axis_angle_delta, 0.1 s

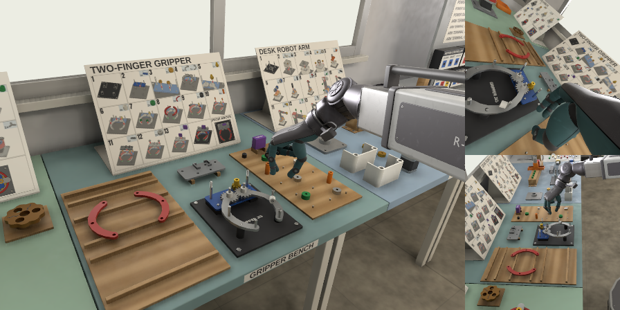R 644 -81 78, 0 2 -100, 81 59 1, 25, tips 14 28 122, 24 69 123, 6 67 123, -9 31 77, -18 32 69. Base. Camera 83 401 510, 75 -45 -48, -49 -87 5

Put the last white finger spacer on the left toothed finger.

position: 3.1 -3.9 -0.3; rotation: -0.07 -0.02 -1.00 5.5; gripper: 2.5; thumb: 0.0 0.0 0.0; index: 0.0 -0.1 0.0; middle: 0.0 0.0 0.0; ring: 0.0 0.0 0.0; little: 0.0 0.1 0.2
base: 0.0 0.0 0.0
